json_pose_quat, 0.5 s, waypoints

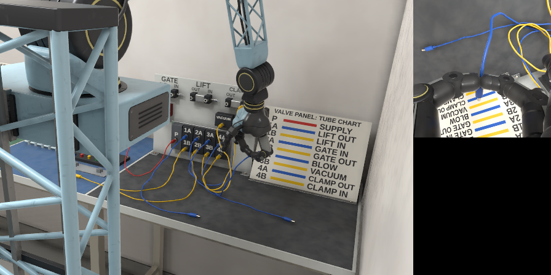R 666 -172 1046, 26 1 -96, 44 89 13, 0, tips 0 -14 158, 30 95 176, 0 6 161, -30 95 176. Camera -487 -442 1528, 88 33 -34, 37 -93 6
{"arm": {"position": [0.666, -0.172, 1.046], "rotation": [0.128, 0.233, 0.963, 0.037], "gripper": 0.000, "thumb": [0.000, -0.014, 0.158], "index": [0.030, 0.095, 0.176], "middle": [0.000, 0.006, 0.161], "ring": [-0.030, 0.095, 0.176]}}

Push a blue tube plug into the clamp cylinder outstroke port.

{"arm": {"position": [0.712, -0.070, 1.111], "rotation": [0.098, 0.099, 0.988, 0.071], "thumb": [0.000, 0.002, 0.148], "index": [0.030, 0.097, 0.175], "middle": [0.000, -0.019, 0.143], "ring": [-0.030, 0.097, 0.175]}}
